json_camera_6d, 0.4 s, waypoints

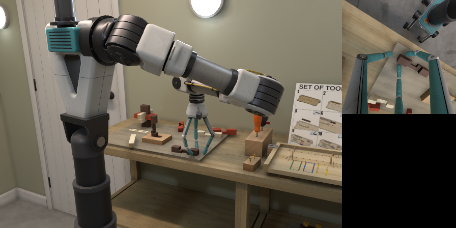R 107 149 1258, 4 97 26, -87 -9 48, 45, tips 0 -29 199, 25 14 200, -25 15 200. Base. Camera 505, -3 -97 -26
{"arm": {"position": [0.107, 0.149, 1.258], "rotation": [-0.484, 0.240, -0.842, -0.874, -0.094, 0.476], "gripper": 0.045, "thumb": [0.000, -0.029, 0.199], "index": [0.025, 0.014, 0.200], "middle": [-0.025, 0.015, 0.200]}, "base": [0.000, 0.000, 0.000]}

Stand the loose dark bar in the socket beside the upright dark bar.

{"arm": {"position": [0.107, 0.149, 1.258], "rotation": [-0.484, 0.240, -0.842, -0.874, -0.093, 0.476], "gripper": 0.038, "thumb": [0.000, -0.028, 0.200], "index": [0.020, 0.011, 0.202], "middle": [-0.020, 0.011, 0.202]}, "base": [0.000, 0.000, 0.000]}
